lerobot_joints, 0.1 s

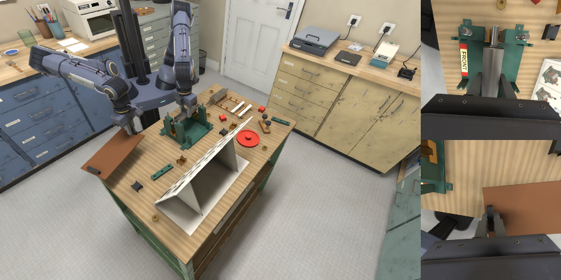R joints 27 43 58 89 -54 82 2, 502 -184 111, 0 0 -100, 63 -78 0, 12. L joints -31 37 -16 84 -11 66 135, 503 84 118, 0 0 -100, 92 38 0, 36. Torso joints 481. Base. Camera 1230 -195 777, -58 34 -74, 47 88 4
{"right_j1.pos": 27.5, "right_j2.pos": 42.8, "right_j3.pos": 57.5, "right_j4.pos": 89.0, "right_j5.pos": -54.0, "right_j6.pos": 81.7, "right_j7.pos": 2.2, "right_grip.pos": 11, "left_j1.pos": -31.0, "left_j2.pos": 37.5, "left_j3.pos": -15.7, "left_j4.pos": 84.4, "left_j5.pos": -10.7, "left_j6.pos": 65.7, "left_j7.pos": 135.4, "left_grip.pos": 32, "t1.pos": 481.1, "forward.pos": 0.0, "left.pos": 0.0, "turn_left.pos": 0.0}

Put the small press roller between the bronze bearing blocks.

{"right_j1.pos": 27.3, "right_j2.pos": 42.5, "right_j3.pos": 57.4, "right_j4.pos": 89.3, "right_j5.pos": -54.4, "right_j6.pos": 81.6, "right_j7.pos": 2.5, "right_grip.pos": 0, "left_j1.pos": -30.1, "left_j2.pos": 39.6, "left_j3.pos": -16.0, "left_j4.pos": 87.1, "left_j5.pos": -10.6, "left_j6.pos": 60.7, "left_j7.pos": 135.3, "left_grip.pos": 21, "t1.pos": 481.5, "forward.pos": 0.0, "left.pos": 0.1, "turn_left.pos": 0.0}
